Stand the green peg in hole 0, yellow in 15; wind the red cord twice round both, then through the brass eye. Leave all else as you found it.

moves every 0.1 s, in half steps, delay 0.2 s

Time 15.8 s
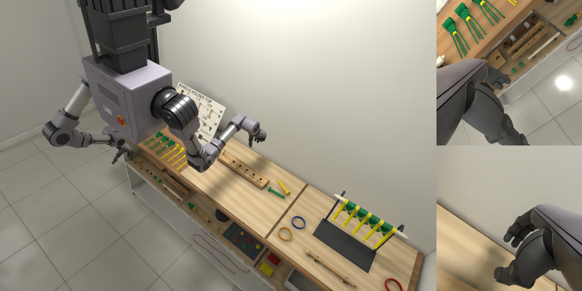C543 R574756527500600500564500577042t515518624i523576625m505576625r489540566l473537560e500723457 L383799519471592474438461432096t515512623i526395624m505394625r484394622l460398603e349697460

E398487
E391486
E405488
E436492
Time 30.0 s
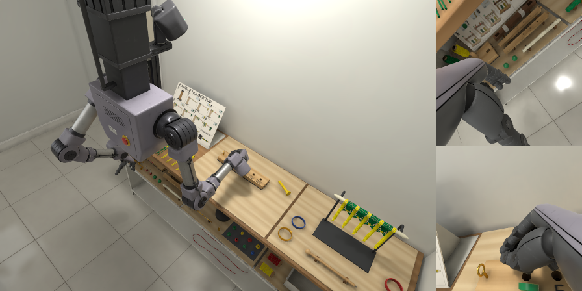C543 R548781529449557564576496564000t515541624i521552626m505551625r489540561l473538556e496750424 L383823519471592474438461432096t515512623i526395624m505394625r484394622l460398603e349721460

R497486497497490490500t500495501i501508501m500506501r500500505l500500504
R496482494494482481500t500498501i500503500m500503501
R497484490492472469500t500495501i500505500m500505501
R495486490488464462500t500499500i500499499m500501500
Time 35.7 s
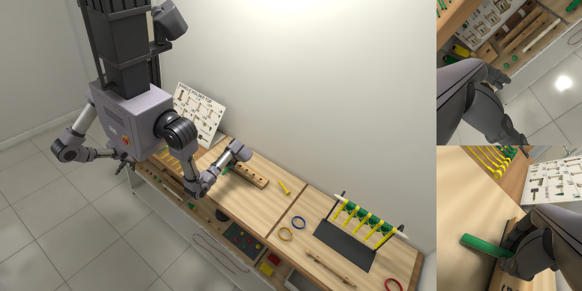C543 R543793515515598515431500573012t515533624i521559625m505561625r489541559l473538554e497751438 L383823519471592474438461432096t515512623i526395624m505394625r484394622l460398603e349721460

hold
hold
R500496500r500501499l500501498
R500490500
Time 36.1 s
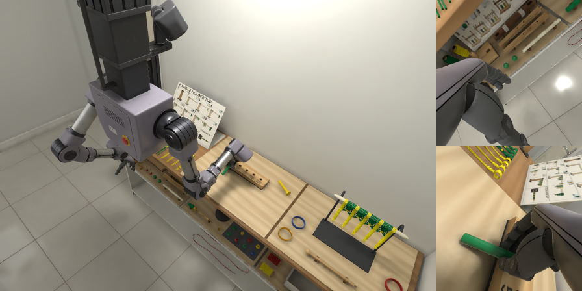C543 R543793515515598515431500573012t515533624i521559625m505561625r488542556l473539552e497751438 L383823519471592474438461432096t515512623i526395624m505394625r484394622l460398603e349721460

R500478500
R500466500
R503452503503498497500
R506446506506498494500
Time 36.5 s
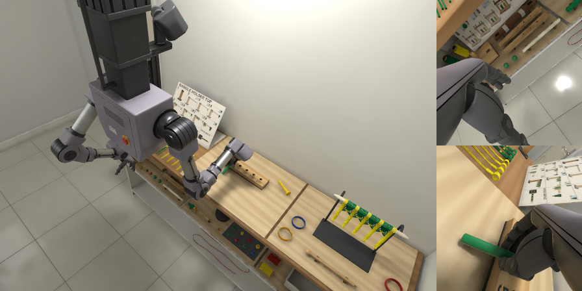C543 R543788515515598515431500573011t515533624i521559625m505561625r488542556l472540551e498750438 L383823519471592474438461432096t515512623i526395624m505394625r484394622l460398603e349721460

R512448515516498487500
R517456523524498481500
R525468530531496473500
R529476536536496466500
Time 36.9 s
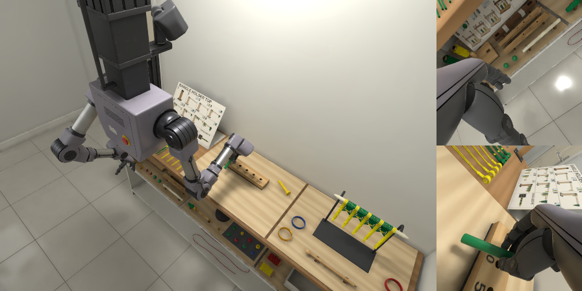C543 R546778518523594525430498571011t515533624i521559625m505561625r488542556l472540551e498750437 L383823519471592474438461432096t515512623i526395624m505394625r484394622l460398603e349721460

R529486536535498464500
R524492532532500465500
R519500524523500472500t502509497m500497498r500501500l500501500
R513506517516500480500
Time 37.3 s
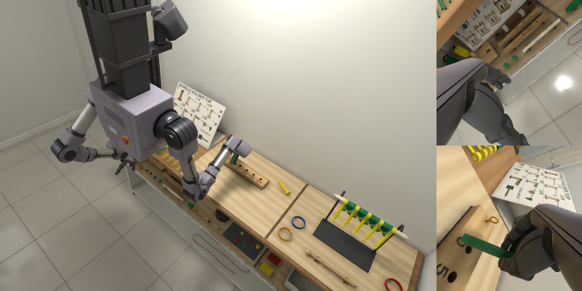C543 R552774526543578546428499570011t515533624i521559625m505561625r488542556l472540551e495751435 L383823519471592474438461432096t515512623i526395624m505394625r484394622l460398603e349721460

R507510509
R503510503503500497500
R500506500
hold
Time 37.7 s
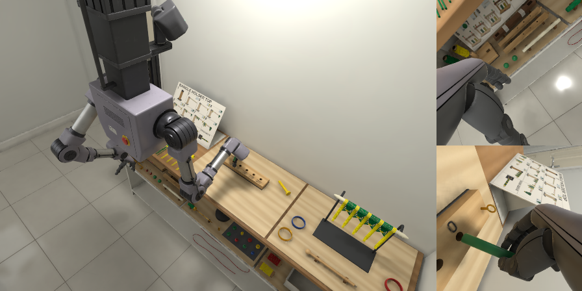C543 R554775529550570551428500570011t515533624i522559625m505561624r488543556l472541551e493751434 L383823519471592474438461432096t515512623i526395624m505394625r484394622l460398603e349721460

hold
hold
R499506502505504504500
R499510504508506507500
R501514504
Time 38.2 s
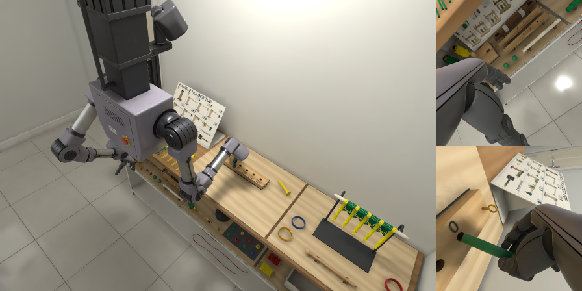C543 R554775529549570552429498570011t515533624i522559625m505561624r488543556l472541551e492751434 L383823519471592474438461432096t515512623i526395624m505394625r484394622l460398603e349721460

R504512506
R506510506
R504508506
R501504503503500497500
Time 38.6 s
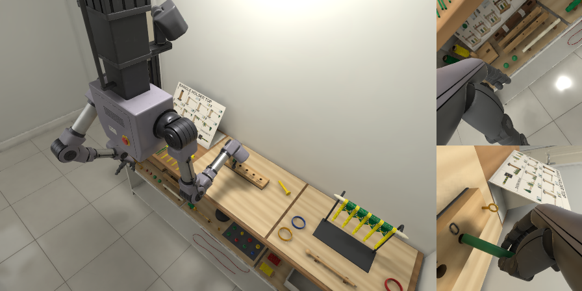C543 R555778530549570552430495571011t515533624i522559625m505561624r488543556l472541551e493751434 L383823519471592474438461432096t515512623i526395624m505394625r484394622l460398603e349721460

R498502499506500494500
R493500491514500486500
R488500487520500480500
R483500483526500475500
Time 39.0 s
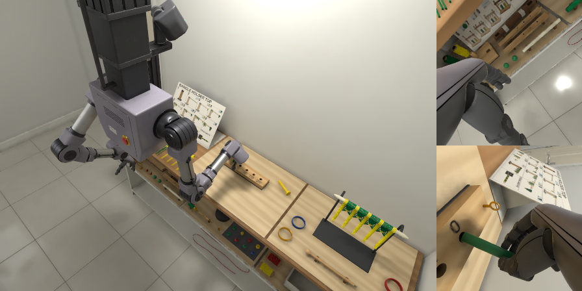C543 R555778530552565556430495571011t515533624i522559625m505561624r488543556l472541551e491751432 L383823519471592474438461432096t515512623i526395624m505394625r484394622l460398603e349721460

R481502482526500475500
R482504481527500474500
R483504481526500475500
R485506484523500477500
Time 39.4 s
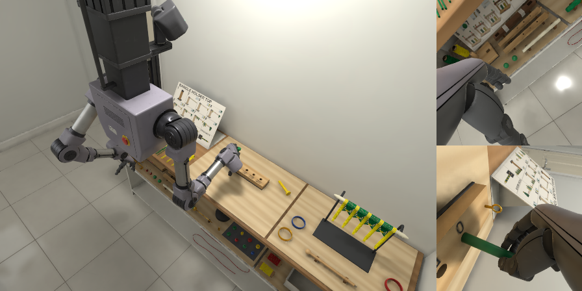C543 R551778527562544565429495570011t515533624i521559625m505561624r488543556l472541551e484751422 L383823519471592474438461432096t515512623i526395624m505394625r484394622l460398603e349721460

R488510487519500482500
R491514490513500488500
R496516494
R499518497
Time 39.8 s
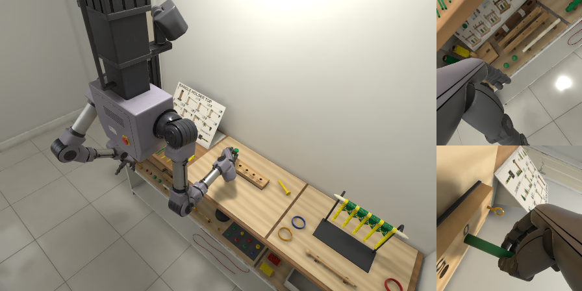C543 R549779524567526570429495570011t515533624i521559625m505561624r488543556l472541551e483749414 L383823519471592474438461432096t515512623i526395624m505394625r484394622l460398603e349721460

R500516500501498498500
R500514500
R500510500
hold
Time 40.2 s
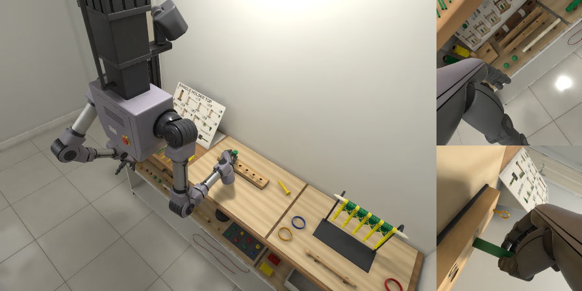C543 R549782524566524571428495569011t515533624i521559625m505561624r488543556l472541551e484749414 L383823519471592474438461432096t515512623i526395624m505394625r484394622l460398603e349721460

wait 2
Rt501504499i500497499m500499500
Rt499500500i500499500m500499500
Rt500499500i500501500m500501500
hold
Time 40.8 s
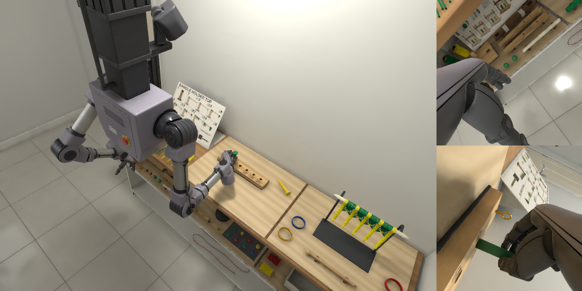C543 R549783524566524571428495569012t515533624i522559625m505561624r488543556l472541551e484749414 L383823519471592474438461432096t515512623i526395624m505394625r484394622l460398603e349721460

Rt500499500i500501500m500502500
Ri500502500m500502500
Rt500495500i500505500m500505500
Rt500494500i501508500m500506501r500498504l500498504
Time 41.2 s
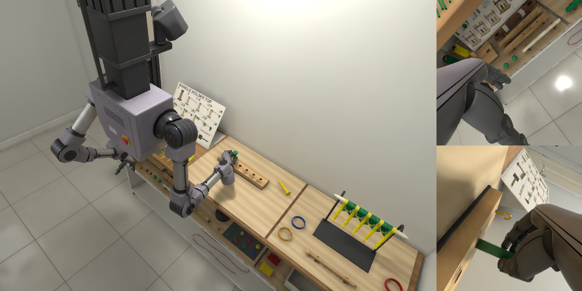C543 R549783524566525571428495569015t515531624i522561625m505562624r488543556l472541551e484749414 L383823519471592474438461432096t515512623i526395624m505394625r484394622l460398603e349721460

Rt500495500m500504501r500499505l500499504
Rm500502501r500499505l500499504
Rr500499505l500499505
Rr500499505
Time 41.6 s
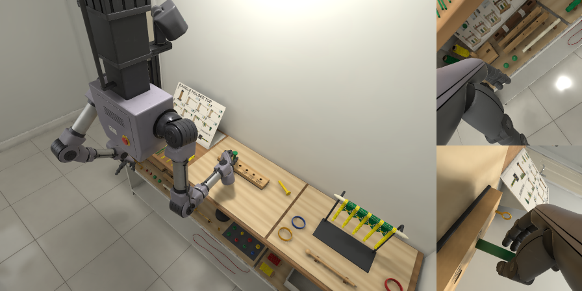C543 R549783524566525571428495569027t515526624i522568625m505568625r488542560l472539554e484749414 L383823519471592474438461432096t515512623i526395624m505394625r484394622l460398603e349721460

Rr500499504l500499504
Rr500499503l500499502
hold
hold
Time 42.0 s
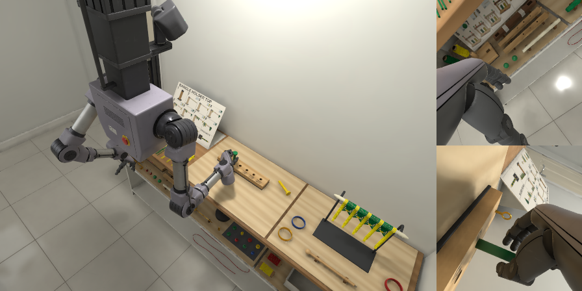C543 R549783524566525571428495569028t515525624i522569625m505568625r489541565l473538559e484749414 L383823519471592474438461432096t515512623i526395624m505394625r484394622l460398603e349721460

R495500496t500499500i500501500m500502500
R489498490t500498500i500502500
R480492480t500496500i500504500m500504500
R473486469499500502500t500498500i500501500m500501500
R474480461498502506500t500496500i500504500m500504500
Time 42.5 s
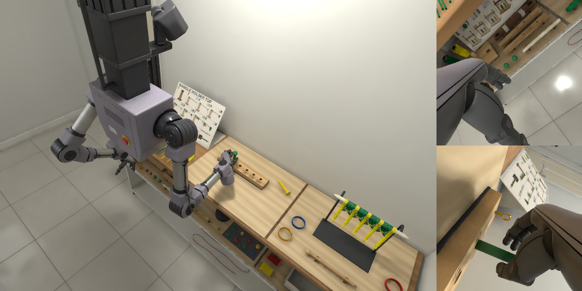C543 R547783523566525571428495569031t515524624i523570625m505570625r489540566l473537560e482749412 L383823519471592474438461432096t515512623i526395624m505394625r484394622l460398603e349721460

R480476455498502512500t500498500i500501500m500502500
R503476456494504523500t500496500i500504500m500504500
R530480460490506535500
R558486464487510546500m500502500
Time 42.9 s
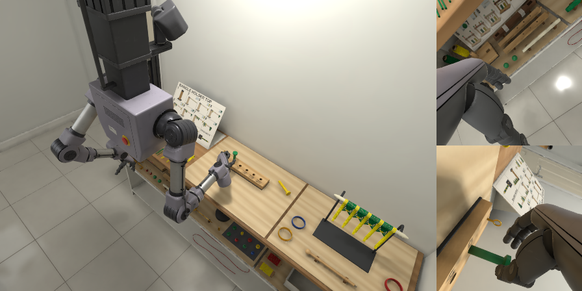C543 R542779514565530570429491570037t515521624i523573625m505573625r489540566l473537560e480745402 L383823519471592474438461432096t515512623i526395624m505394625r484394622l460398603e349721460

R576490468485514554500
R584494469484520556500
R585496471482526555500
R585498471482530555500
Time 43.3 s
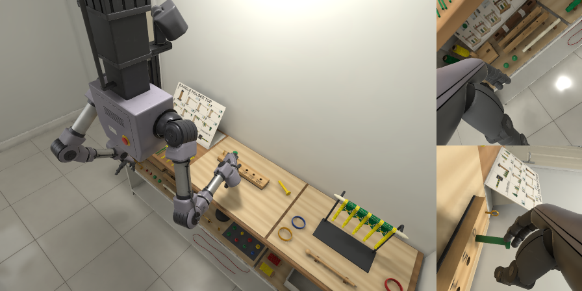C543 R554777507555557560440477577042t515518624i523576626m505576625r489540566l473537560e498741395 L383823519471592474438461432096t515512623i526395624m505394625r484394622l460398603e349721460

R585498471484532556500
R583498471485536552500
R580498472485540548500
R578500473487544546500
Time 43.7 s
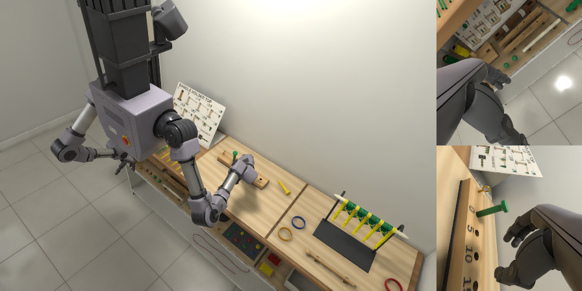C543 R571778500538582542469469590042t515518624i523576626m505576625r489540566l473537560e515735395 L383823519471592474438461432096t515512623i526395624m505394625r484394622l460398603e349721460

R578500473488546545500
R578500473489548541500
R576500472493552538500
R576502472496554535500
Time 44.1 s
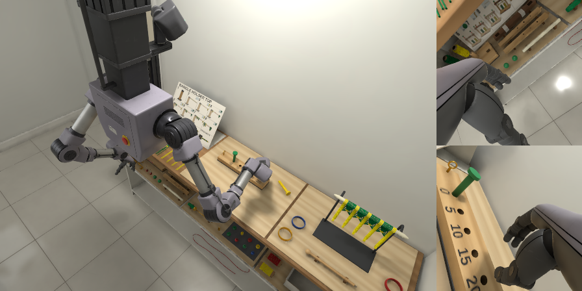C543 R587778493519595525508473596042t515518624i523576626m505576625r489540566l473537560e524732400 L383823519471592474438461432096t515512623i526395624m505394625r484394622l460398603e349721460

R574502472497554533500
R572502473497556531500
R569502474500558528500
R567504473503560527500
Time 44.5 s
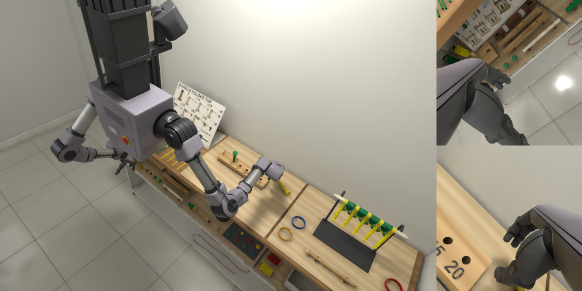C543 R602778487501598518549484586042t515518624i523576626m505576625r489540566l473537560e530730405 L383823519471592474438461432096t515512623i526395624m505394625r484394622l460398603e349721460

R565504473504558523500
R560510475506554519500
R551516478505548515500
R538524484504538512500
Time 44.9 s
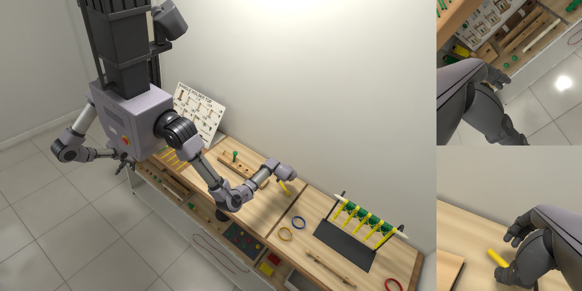C543 R616779482491597522581495558042t515518624i523576626m505576625r489540566l473537560e534730411 L383823519471592474438461432096t515512623i526395624m505394625r484394622l460398603e349721460

R525528490502526507500
R512526496501514503500
R503522497500506500500
R500512500
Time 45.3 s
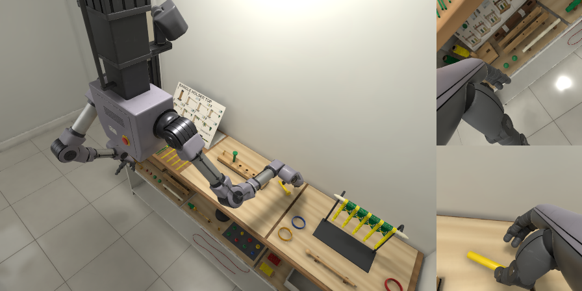C543 R623783479489596527593500537042t515518624i523576626m505576625r489540566l473537560e535731416 L383823519471592474438461432096t515512623i526395624m505394625r484394622l460398603e349721460

hold
hold
hold
R500508500
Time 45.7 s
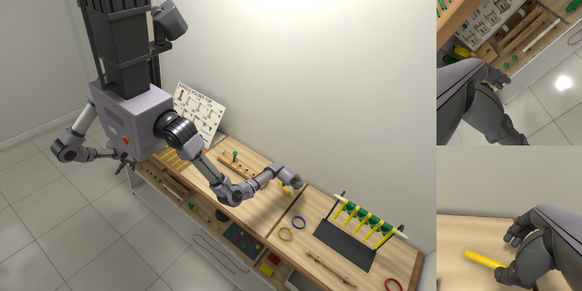C543 R623785479490596527594500535042t515518624i523576626m505576625r489540566l473537560e534732417 L383823519471592474438461432096t515512623i526395624m505394625r484394622l460398603e349721460

R500518500
R500530500
R501538498
R501542498
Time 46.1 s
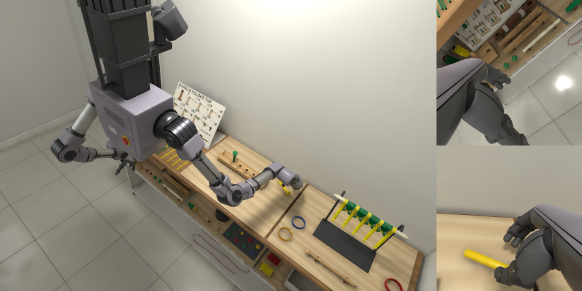C543 R623787479490596527593500536042t515518624i523576626m505576625r489540566l473537560e534732419 L383823519471592474438461432096t515512623i526395624m505394625r484394622l460398603e349721460

R500538500500498500500
R500530500
R500524500
R500520500
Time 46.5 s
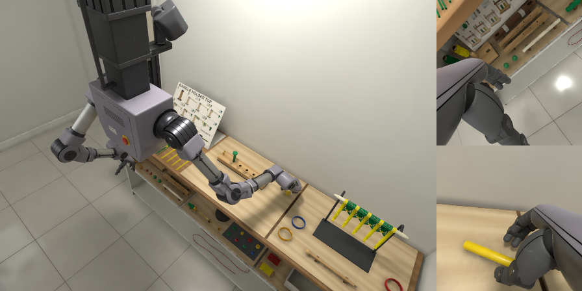C543 R623795479489596527593500536042t515518624i523576626m505576625r489540566l473537560e533734423 L383823519471592474438461432096t515512623i526395624m505394625r484394622l460398603e349721460

R500514500
hold
hold
Rt500502500i500498500m500498500
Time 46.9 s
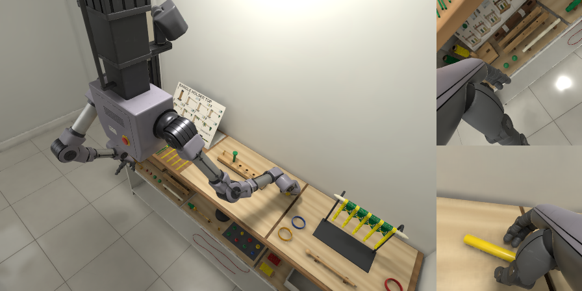C543 R623799479489596527593500536042t515518624i523576625m505576625r489540566l473537560e533734424 L383823519471592474438461432096t515512623i526395624m505394625r484394622l460398603e349721460

Rt500505500i499495500m500495500
Rm500495500
Rt500504500i499495500m500495500
Rt500504500i499494500m500495500
Ri499494500m500495500
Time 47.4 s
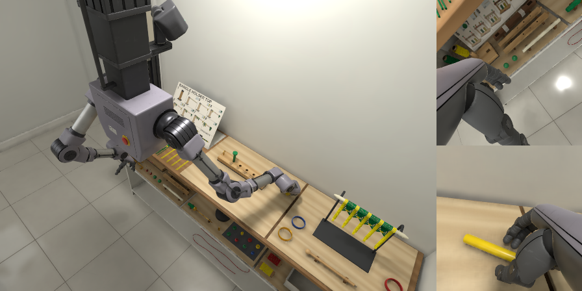C543 R623799479489596527593500536033t515523624i523571626m505571625r489540566l473537560e533734424 L383823519471592474438461432096t515512623i526395624m505394625r484394622l460398603e349721460

Rt500503500i499494500m500495500
Rt500503500i499494500m500495500
Rt500504500i499494500m500495500
Rt500504500i499494500m500495500
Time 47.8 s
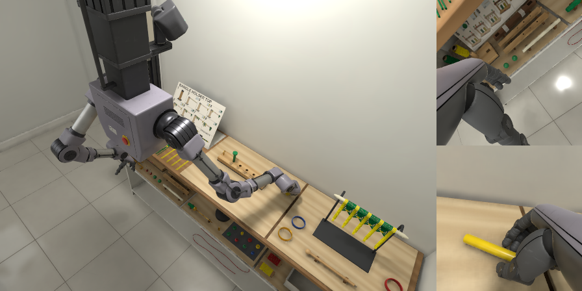C543 R623799479489596527593500536024t515526624i522564626m505565625r489540566l473537560e533734424 L383823519471592474438461432096t515512623i526395624m505394625r484394622l460398603e349721460

Rt500504500i499494500m500495500
Rt500504500i499494500m500495500
Rt500499500i500498499m500495500
Rm500495500
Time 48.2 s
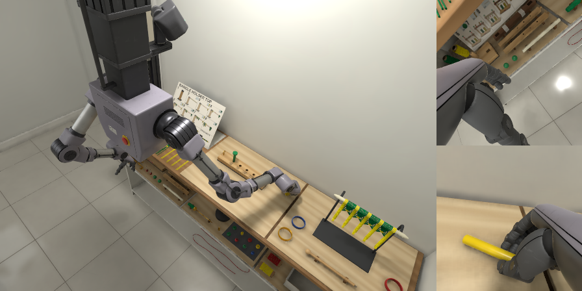C543 R623799479489596527593500536014t515529624i521558626m505559625r489540566l473537560e533734424 L383823519471592474438461432096t515512623i526395624m505394625r484394622l460398603e349721460

Rm500494500
Rt501507499i500496499m500499499r500500499
Rt501512498i499494499m500499498r500500497l500500498
Rt501515496i499493498m500498497
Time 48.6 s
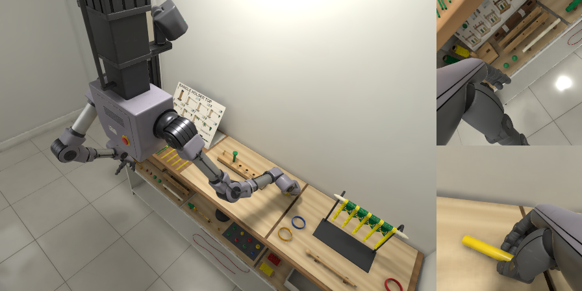C543 R623799479489596527593500536013t515527625i521557625m505554626r489540566l473537560e533734424 L383823519471592474438461432096t515512623i526395624m505394625r484394622l460398603e349721460

Rt501512497m500496498r500500497l500500497
Ri499492498m500495498r500500497
Rl500500498
Rr500500497l500500498
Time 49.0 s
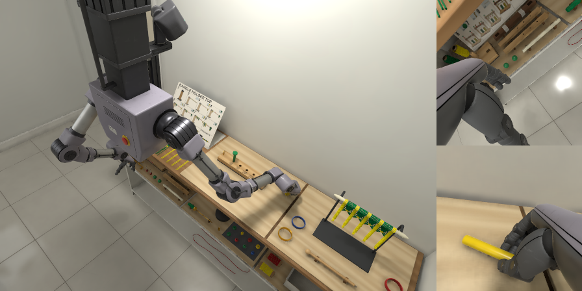C543 R623799479489596527593500536011t515530624i521556626m505556625r489540563l473537557e533734424 L383823519471592474438461432096t515512623i526395624m505394625r484394622l460398603e349721460

hold
Ri499492497r500501497l500500498
R500496500
R500490500r500501497l500501498
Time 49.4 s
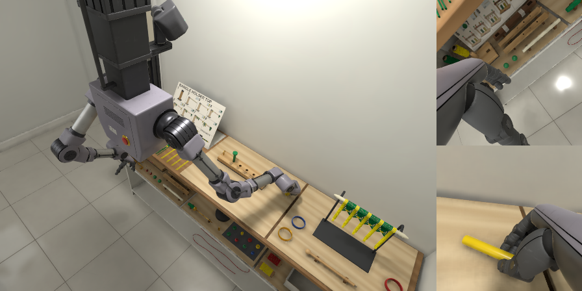C543 R623799479489596527593500536011t515530624i521556626m505556626r489540559l473537555e533734424 L383823519471592474438461432096t515512623i526395624m505394625r484394622l460398603e349721460

R500476500
R500462500
R497446501498496499500r500501499l500501498
R492438505497490497500
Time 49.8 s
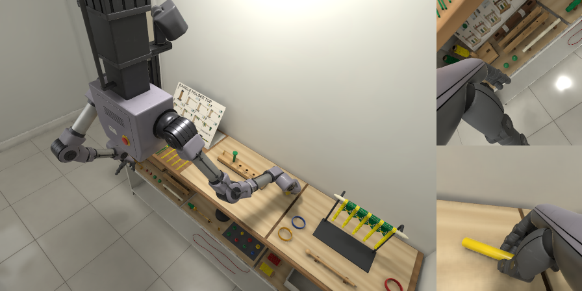C543 R623794479489596527593500536011t514530624i521556626m505555625r488541556l473538553e533733422 L383823519471592474438461432096t515512623i526395624m505394625r484394622l460398603e349721460

R483440511495480492500
R474452518491468488500
R465468526488456485500
R457478529488446481500
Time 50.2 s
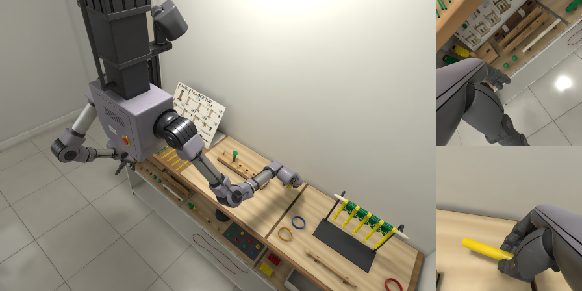C543 R620783481492597522587497548011t514530624i521556626m505555625r488542556l472539551e534732415 L383823519471592474438461432096t515512623i526395624m505394625r484394622l460398603e349721460

R452482532487440478500
R453484530487440476500
R452486532490442475500
R453488530491442473500
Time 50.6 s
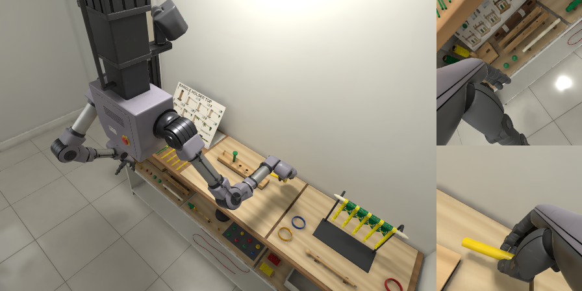C543 R612779486501599510560491579011t514530624i521556626m505555625r488542556l472539551e532732413 L383823519471592474438461432096t515512623i526395624m505394625r484394622l460398603e349721460

R451488529491442471500
R451486529493442472500
R452486527496442471500
R452486527496442469500
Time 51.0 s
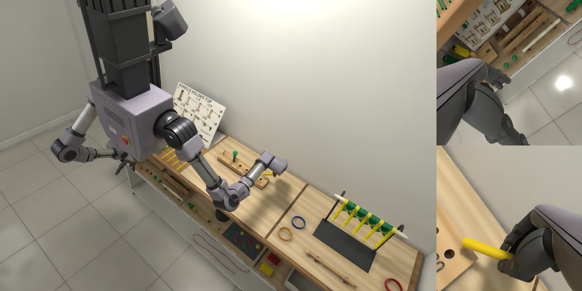C543 R602776492517598508522489597011t514530624i521556626m505555625r488542556l472539551e530733411 L383823519471592474438461432096t515512623i526395624m505394625r484394622l460398603e349721460

R452488525497442467500
R454488526499444468500i499491496m500496498r500501500l500501500
R455490524501446468500
R456490522501448468500
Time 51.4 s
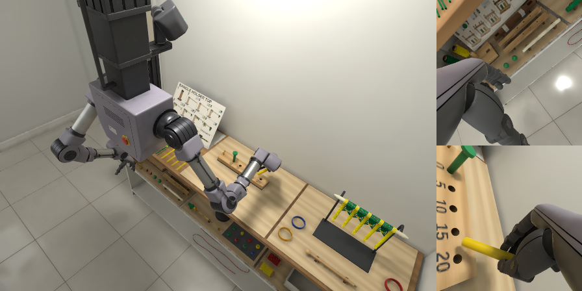C543 R593773498535592517478491597011t514530624i521556626m505555625r488542556l472539551e527735410 L383823519471592474438461432096t515512623i526395624m505394625r484394622l460398603e349721460

R458496521503452469500
R466504517503458474500
R476514513502470482500
R486518508502480488500
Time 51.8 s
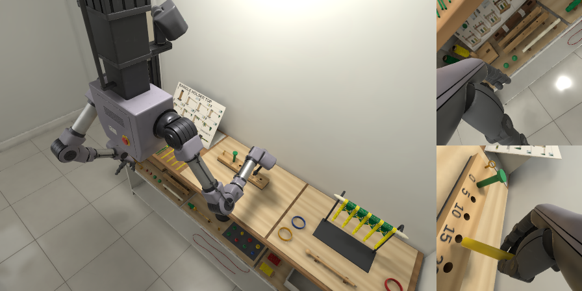C543 R585772503546583532446498584011t514530625i521555625m505555625r488543556l472540551e524736409 L383823519471592474438461432096t515512623i526395624m505394625r484394622l460398603e349721460

R494518504
R497514501
R500508500
hold
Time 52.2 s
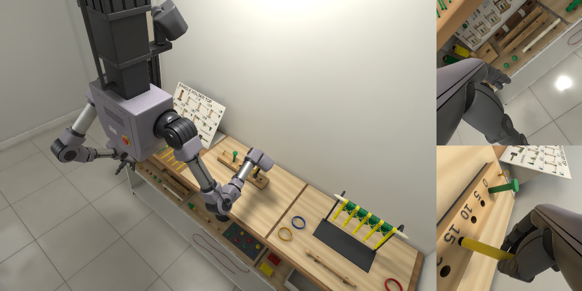C543 R583775504548580537439500579011t514530625i521555625m505555625r488543556l472540551e522737410 L383823519471592474438461432096t515512623i526395624m505394625r484394622l460398603e349721460

hold
hold
R498504506
R498508512501502503500
R500512513
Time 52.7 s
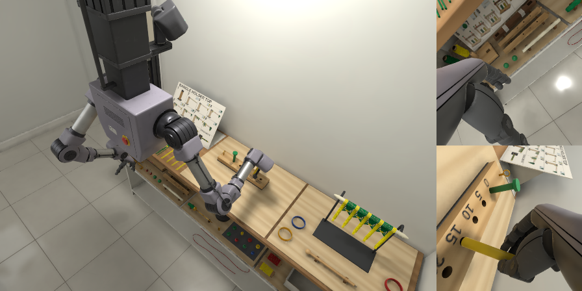C543 R583776504548580537439500579011t514530625i521555625m505555625r488543556l472540551e522738410 L383823519471592474438461432096t515512623i526395624m505394625r484394622l460398603e349721460

R504512508
R505510504t503512497m500497499
R506506502
R504504501503500497500
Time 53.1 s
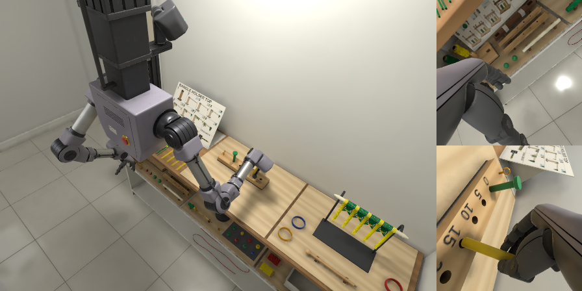C543 R584778506547580537440499580011t514530625i521555625m505555625r488543556l472540551e521739413 L383823519471592474438461432096t515512623i526395624m505394625r484394622l460398603e349721460

R500502500507500492500
R490500492512500485500
R483500488517500476500
R480500484520500473500
